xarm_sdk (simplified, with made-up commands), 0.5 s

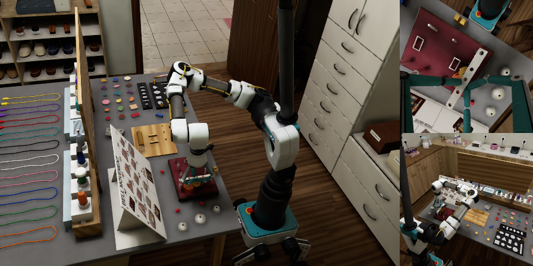R 462 60 68, 0 -3 -100, -1 100 -3, 9, tips 0 -17 166, 5 7 163, -6 5 165. Base. Camera 758 982 1228, -23 -71 -67, -96 26 6
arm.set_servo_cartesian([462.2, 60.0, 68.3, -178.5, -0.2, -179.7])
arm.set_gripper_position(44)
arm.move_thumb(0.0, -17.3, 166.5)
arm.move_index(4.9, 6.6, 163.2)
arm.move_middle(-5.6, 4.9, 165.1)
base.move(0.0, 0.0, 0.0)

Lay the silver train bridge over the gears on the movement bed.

arm.set_servo_cartesian([461.3, 50.4, 68.2, -158.9, -1.1, -179.9])
arm.set_gripper_position(0)
arm.move_thumb(0.0, -7.8, 161.8)
arm.move_index(2.2, 1.4, 161.4)
arm.move_middle(-1.2, -0.5, 161.0)
base.move(0.1, 0.1, 0.0)
